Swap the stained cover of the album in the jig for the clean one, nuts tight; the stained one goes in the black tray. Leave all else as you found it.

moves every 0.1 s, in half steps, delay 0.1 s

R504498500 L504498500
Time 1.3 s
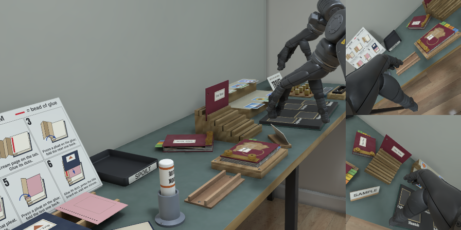C515 R604560598500600500423500563096t515488623i521606624m504606625r487607622l472604602e689550605 L570567478500600500577500437096t515512623i521394624m504394625r487393622l472396602e586560395

B503502501
B511507502
B522514504
B533521506
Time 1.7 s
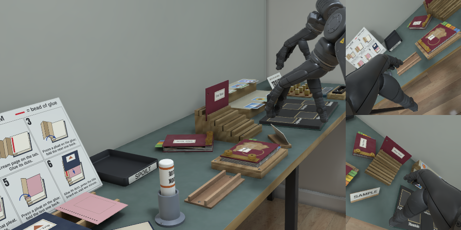C515 R599559598500600500422500563096t515488623i521606624m504606625r487607622l472604602e683550605 L567567478500600500578500437096t515512623i521394624m504394625r487393622l472396602e581560395

B541527507
B547531508
B550534509
R502496500 B552535510
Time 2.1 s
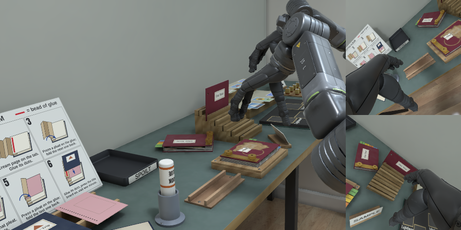C515 R571560598500600500421500561096t515488623i521606624m504606625r487607622l472604602e655550607 L541568477500600500579500439096t515512623i521394624m504394625r487393622l472396602e559560395

B551534509
B546530508
B541527508
B533522507
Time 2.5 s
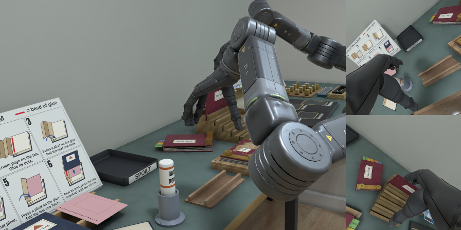C515 R542560597501600500419500559096t515488623i521606624m504606625r487607622l472604602e627550608 L516568475500600500581500441096t515512623i521394624m504394625r487393622l472396602e537560393

B523515504
B513508502
L506494502
hold
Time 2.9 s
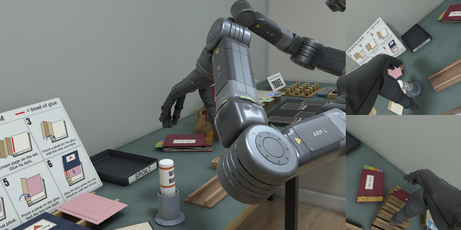C515 R533560596501600500418500558096t515488623i521606624m504606625r487607622l472604602e618549609 L508568474500600500581500442096t515512623i521394624m504394625r487393622l472396602e529560393

hold
hold
hold
hold
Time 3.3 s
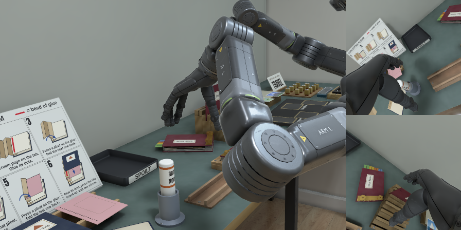C515 R534560596500600500418500558096t515488623i521606624m504606625r487607622l472604602e618550609 L508567474500600500581500442096t515512623i521394624m504394625r487393622l472396602e530560393

hold
hold
hold
hold
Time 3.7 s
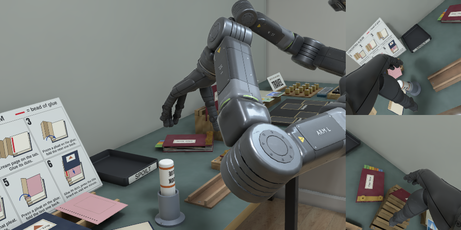C515 R534560596500600500418500558096t515488623i521606624m504606625r487607622l472604602e618550609 L508567474500600500581500442096t515512623i521394624m504394625r487393622l472396602e529560393

hold
Le505490492
Le509482489
hold
Re500498500 Le508486493
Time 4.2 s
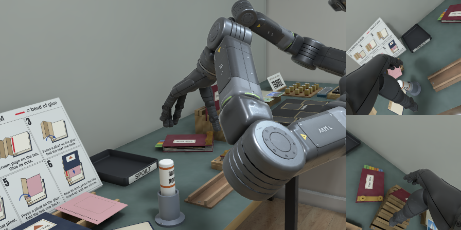C515 R534560596500600500418500558096t515488623i521606624m504606625r487607622l472604602e618549609 L508567474500600500581500442096t515512623i521394624m504394625r487393622l472396602e531558392

hold
Re500498500 Le509486491
hold
Re500498500 Le508486493
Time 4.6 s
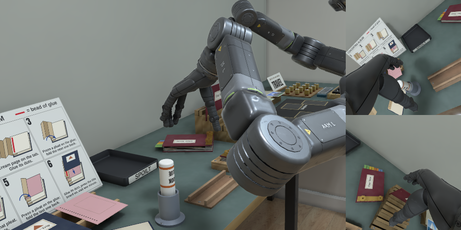C515 R534560596500600500418500558096t515488623i521606624m504606625r487607622l472604602e618549609 L508567474500600500582500442096t515512623i521394624m504394625r487393622l472396602e533555390

hold
Le510488495
Re494506498
Le510488495
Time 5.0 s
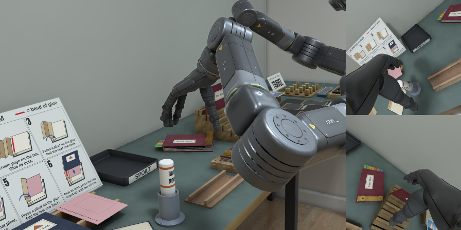C515 R534560596500600500419500558096t515488623i521606624m504606625r487607622l472604602e618549609 L508567474500600500581500442096t515512623i521394624m504394625r487393622l472396602e534553389

hold
hold
hold
hold
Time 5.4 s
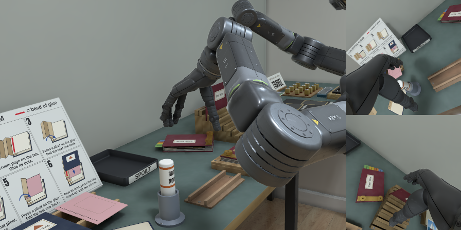C515 R534560596500600500418500558096t515488623i521606624m504606625r487607622l472604602e618549608 L508567474500600500581500442096t515512623i521394624m504394625r487393622l472396602e535551388

hold
Li499500500m500504500
Li498500500m500524497r500516501l500505502
Li496500500m501550480r500543492l502529507
Li495500500m502553457r502561465l506557491
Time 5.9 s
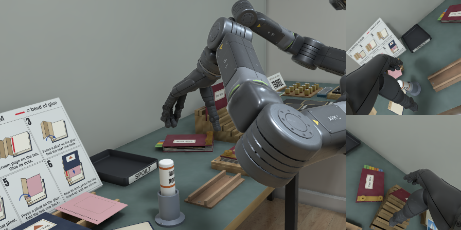C515 R534560596500600500418500558096t515488623i521606624m504606625r487607622l472604602e618549608 L508567474500600500581500442088t515512623i519394624m504424620r487415621l472407607e535551388

Lm502531458r503545448l507557463
Lm501511476l504530455
Ll500506469
Lm500501495l500500491
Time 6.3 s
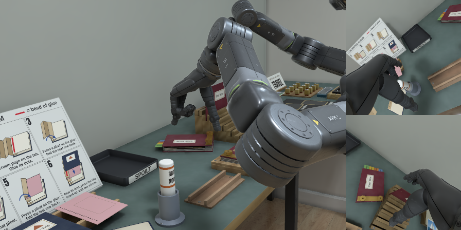C515 R534560596500600500418500558096t515488623i521606624m504606625r487607622l472604602e618549608 L508567474500600500581500442071t515512623i515396624m506456579r490460570l478462564e535551388

Lt500499501i500502501r500500496l501499496
R516504497 L506500504500514500500t500493501i500507501
R532512494 L511506509500530500500t500488502i500512501
R553522490 L520514521500552500500t500486501i500512500
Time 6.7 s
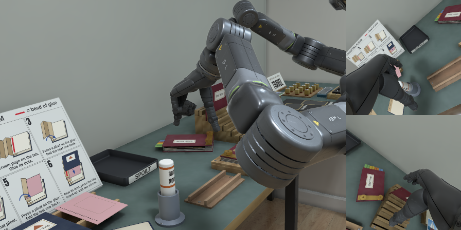C515 R537561596500600500419500558096t515488623i521606624m504606625r487607622l472604602e621551610 L509568475500600500575500433061t515506624i515405626m506456575r490460566l479461560e535552388

R571530485 L528520532500572500500i500511500
R585538484 L535526544500584500500i500511500
R587538484 L542528551502586502500t500496499i500511500
R589538487 L544530555502586500500t500491500i500511500
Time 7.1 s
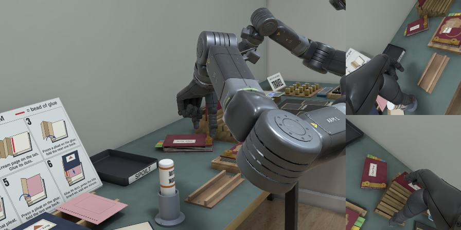C515 R553569592500600500419499558096t515488623i521606624m504606625r487607622l472604602e634556616 L516574484500600500525500403042t515495625i515420626m506456575r490460566l479461560e534553389

R592538493 L546532555500588500500t500489500i500505500e471474540
R589530511 L546532555500588500500t500490500i500506500e463468549
R585522532 L544530553502586502500t500491500e457476563
R578514552 L544532553500588500500t500500499i500504499e450482580
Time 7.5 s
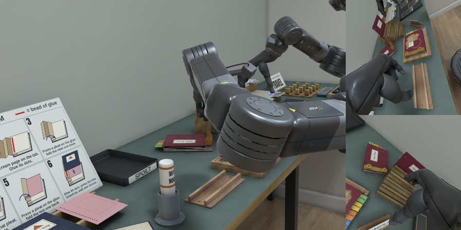C515 R572576594500600500419500558096t515488623i521606624m504606625r487607622l472604602e652561619 L526582496500600500461500408026t515483625i515428626m506456575r490460566l479461560e525548400

R569504567 L544530553500588500500t501487497i502516496m500500498r500499498l500500498e449484592
R562502574 L544532553500588500500t500497500i499500500m500500499r500499500l500501500e449490602
R556498574 L544532551502586500500t500497501i499496501m500500501e458498609
R545498561 L542532549502586500500m500500501r500500501l500500501e465502617
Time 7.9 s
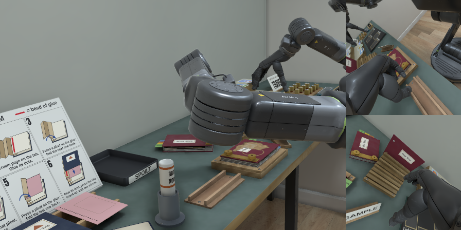C515 R586578609500600500418500558096t515488623i521606624m504606625r487607622l472604602e674563617 L535589507500600499413500451018t515477624i515432625m506456574r490459566l479461560e515546423

R531496542 L542530549502586500500e473506624
R518498521 L542532549500586500500e482514630
L540532549500588500500e494512633
L537530545500586500500e505512626
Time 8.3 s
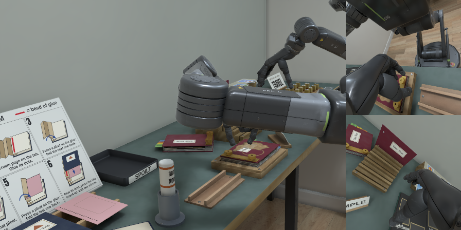C515 R590578616500600500418500558096t515488623i521606624m504606625r487607622l472604602e680562616 L544596519500600500401500515019t515477625i515430625m506456574r490459566l479461560e511548451

L537526541502584500500e515514621
L528520532502568502500e519508595
L520510521500548502500
L511504507500526500500
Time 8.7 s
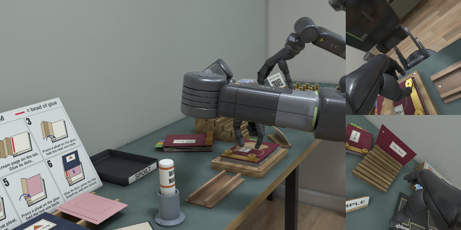C515 R590577616500600500418500558096t515488623i521606624m504606625r487607622l472604602e680562616 L550601526500600500422500562019t515477625i515430625m506456574r490459566l479461560e515550471

L502502500
hold
hold
hold
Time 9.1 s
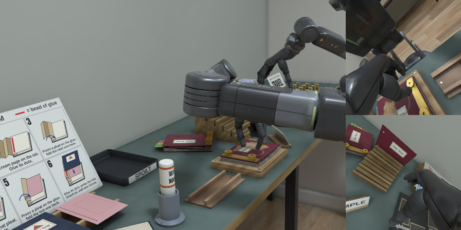C515 R590577615500600500418500558096t515488623i521606624m504606625r487607622l472604602e680562616 L550601527500600500424500565019t515477625i515430625m506456574r490459566l479461560e515550473

hold
L502496496
R502496496
hold
hold
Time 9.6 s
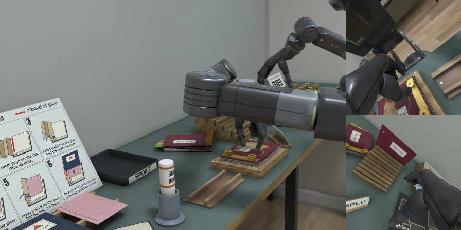C515 R590577615500600500418500558096t515488623i521606624m504606625r487607622l472604602e680562616 L551601527500600500424500565019t515477625i515430625m506456574r490459566l479461560e515550472

R500496496
L502500498
L504506500
L504508500
L504508500
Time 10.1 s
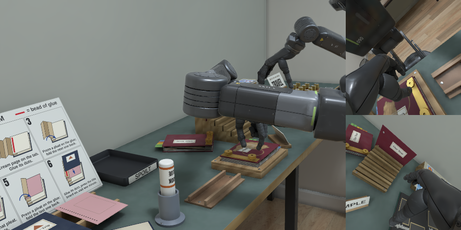C515 R590577615500600500418500558096t515488623i521606624m504606625r487607622l472604602e680562616 L551602527500600500424500565019t515477625i515430625m506456574r490459566l479461560e515551473

L504508500
L502510500
L500510498
L500510498
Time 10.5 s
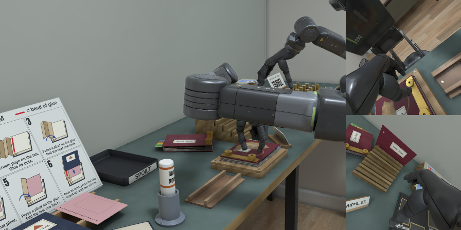C515 R590577615500600500418500558096t515488623i521606624m504606625r487607622l472604602e680562616 L552605527500600500424500565019t515477625i515430625m506456574r490459566l479461560e515552473

L500510496
L500508498
L500508498
L502510498
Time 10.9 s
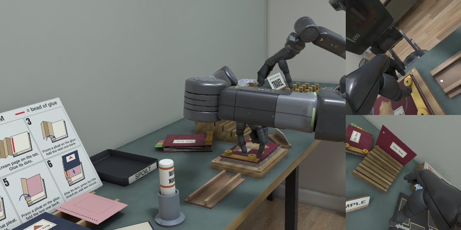C515 R590577615500600500418500558096t515488623i521606624m504606625r487607622l472604602e680562616 L551607527500600500424500565019t515477625i515430625m506456574r490459566l479461560e515554474

L502510496
L500508496
L500508498
L500506498
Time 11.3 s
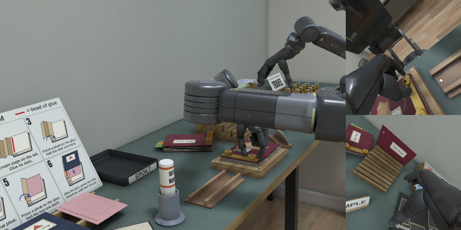C515 R590577615500600500418500558096t515488623i521606624m504606625r487607622l472604602e680562616 L551609527500600500424500565019t515477625i515430625m506456574r490459566l479461560e515555474

hold
L500498498
hold
Lt499500500
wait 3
L502498496t500494500i500504500
L500496496
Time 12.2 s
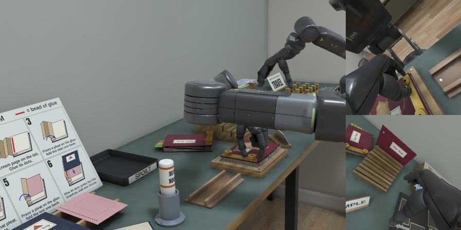C515 R590577615500600500418500558096t515488623i521606624m504606625r487607622l472604602e680562616 L551609527500600500424500565019t515477625i515430625m506456574r490459566l479461560e515555474

L500496496500498500500t500494500i500505500
L500498498500494500500t500496500i500505500
L502498498502488500500t500495499i500504499
L502498498502478500500t502484495i502513496m500500497r500500497l500500498
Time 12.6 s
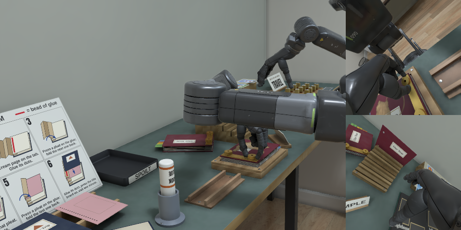C515 R590577615500600500418500558096t515488623i521606624m504606625r487607622l472604602e680562616 L551609527500600500422500562011t515471625i515435626m506456574r490459566l479461560e514555472

L500498496500458500500t503475490i504522491l501500497
L500498496500436500500t503477492m500500497r500500497e486498449
L502498498500416500500t503479493i502521493m500500497r500500497l501499497
L500496498500404500500t503484495i500516495m500500497e486494415
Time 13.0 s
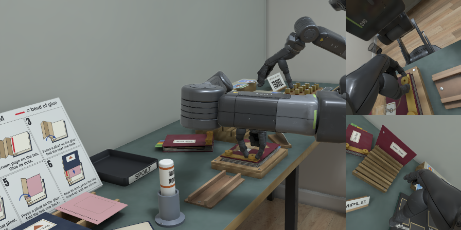C515 R590577615500600500418500558096t515488623i521606624m504606625r487607622l472604602e680562616 L551609527500600500407500537007t514469624i518437625m506456571r490459563l479461557e512556466

L500496498502402500500t504485496i501514496m500500497r500500497l500500498
L500498498502402500500t503488497i501511497m500500497r499500497l500500498e498480414
L500498498500400500500t503487496i502512496m500500497l500500498
L500498498500404500500t503486496i502514496m500500497r500499497l500499498
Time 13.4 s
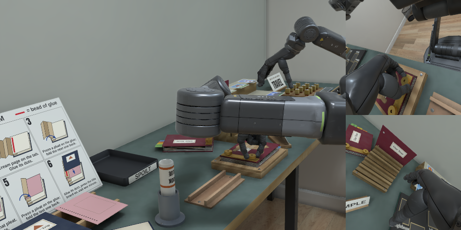C515 R590577615500600500418500558096t515488623i521606624m504606625r487607622l472604602e680562616 L551609527500600500410500456008t515469624i516436625m506456567r490460559l479460554e511551443

L500498498502416500500e512448451
L500498498502426500500t502484495i502516495m500499498r500499498l500499498
L500498498500432500500t502487496i501514495m500499498r500499499
L500498498500436500500t501493498i500508498r499499499l500499499
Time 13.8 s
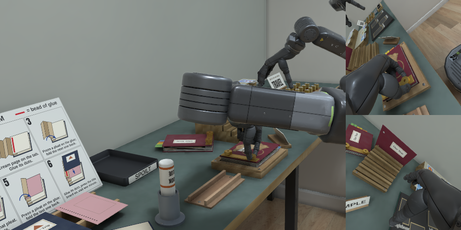C515 R590577615500600500419500558096t515488623i521606624m504606625r487607622l472604602e680562616 L551609527500600500451500413008t515469624i516436625m506455564r490459557l478459552e513540436

L500498498500438500500r499499499e506476498
L502498498500438500500r500499499e494516502
L500500498500430500500e485556513
L498498498500416500500t501492498i501510497e485552537
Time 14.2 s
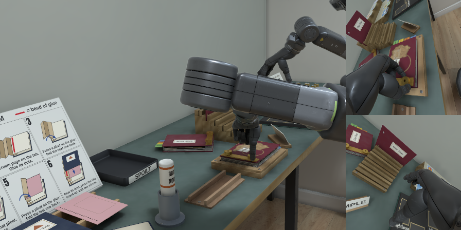C515 R590577615500600500418500558096t515488623i521606624m504606625r487607622l472604602e680562616 L552609527500600499496499400009t515469624i515435625m506455563r490457556l478458551e513543437

L498496498500408502500t502489497i502512496
L500500498500402502500t500487496i502515495
L500498498500400500500t500483495i503518494
L500498498500400500500t501478492i504523492e521474619
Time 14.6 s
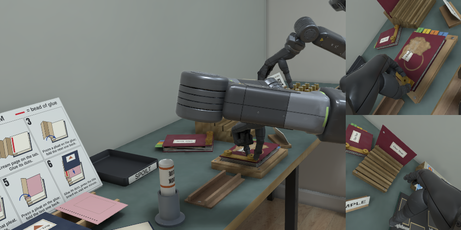C515 R590577615500600500419500558096t515488623i521606624m504606625r487607622l472604602e680562616 L552609527500600500561500421008t516469624i515436625m506455563r490457556l478458551e512545455

L500498496500398500500t501479493i504521493e531474618
L500498496500400502500t500488496i501513496e540462605
L500498496500400500500t500490498i500510497e553446594
L500498494498400500500t501488497i501513496e546460575
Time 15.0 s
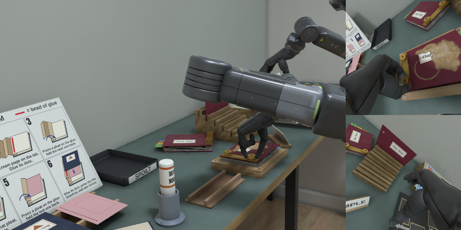C515 R590577615500600500418500558096t515488623i521606624m504606625r487607622l472604602e680562616 L551609528501600500597500475008t515469624i516436625m506455563r490457556l478458551e518539473

L502498494498408500500t501489497i502511497e542466555
L502498494500422500500t500488496i501512496e539464541
L502498496500440500500t500487496i501513496e534462528
L500498496500462500500t500489497i501511497e523476516
